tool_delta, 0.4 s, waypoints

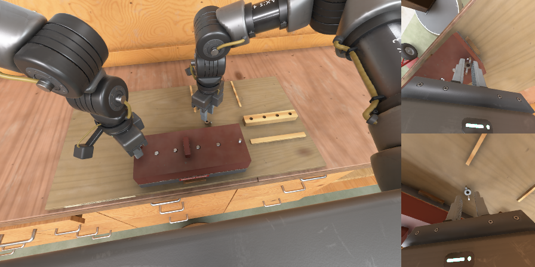R 23 493 405, 0 100 0, 58 0 82, 29. L -175 433 229, 0 100 0, -72 0 70, 17. Base. Head -9 57. Camera 563, 0 84 55, 100 0 0

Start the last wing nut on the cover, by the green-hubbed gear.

R500500500 L500500510500500500483 B500500500
